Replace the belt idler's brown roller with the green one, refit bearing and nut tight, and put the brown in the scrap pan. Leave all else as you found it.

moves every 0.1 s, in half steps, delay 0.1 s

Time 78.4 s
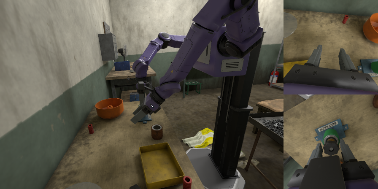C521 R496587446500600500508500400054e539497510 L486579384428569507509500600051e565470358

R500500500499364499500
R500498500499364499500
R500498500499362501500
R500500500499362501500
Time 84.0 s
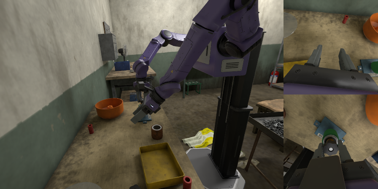C521 R496587446500600501421499562043e541493505 L486579384428569507509500600051e565470358

hold
R500498500500494500512
R500498500500482500500
R500500500500444500500
R501500501500404500500
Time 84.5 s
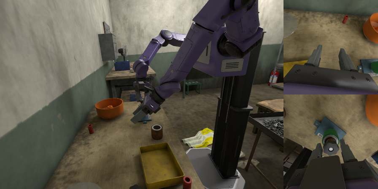C521 R496587446500600501420499559055e541493505 L486579384428569507509500600051e565470358

R500500503500376500500
R499498501499366499500
R500500500500364500500
R501500499500364500500
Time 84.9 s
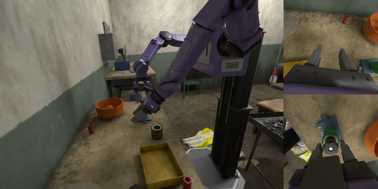C521 R496587446500600500400500499055e540494507 L486579384428569507509500600051e565470358

R500500500500364500500
R500500500500364500500e499504504
R499500501500362500500
R500500500500362500500
